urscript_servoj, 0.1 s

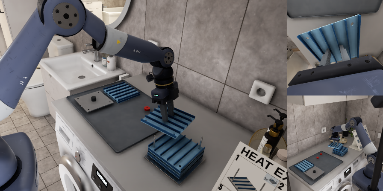R joints -2 49 63 -15 63 73, 641 -35 153, 10 -23 -97, 90 43 -1, 32. Torso joints 588. Base. Camera 239 -547 618, 42 75 -51, 88 -47 5
servoj([-0.0294, 0.8613, 1.0916, -0.2678, 1.1058, 1.2694])
rq_move(181)
set_torso([0.588])
set_base([0.000, 0.000, 0.0000])

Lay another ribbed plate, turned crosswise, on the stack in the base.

servoj([0.0496, 0.8809, 1.0667, -0.2695, 1.1194, 1.3006])
rq_move(255)
set_base([0.000, 0.000, 0.0001])
